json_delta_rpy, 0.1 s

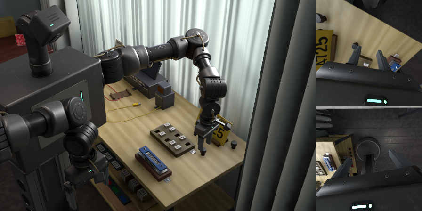R 371 -109 332, 0 0 -100, 0 -100 0, 110. L 380 483 123, -2 0 -100, -2 -100 0, 46. Base. Camera 991 -520 1164, -53 61 -59, 75 66 0

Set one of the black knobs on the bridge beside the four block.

{"left": {"position": {"x": 5.6, "y": 21.3, "z": -1.8}, "rotation": {"roll": 0.1, "pitch": 1.5, "yaw": -0.3}, "grip": 0.40}}
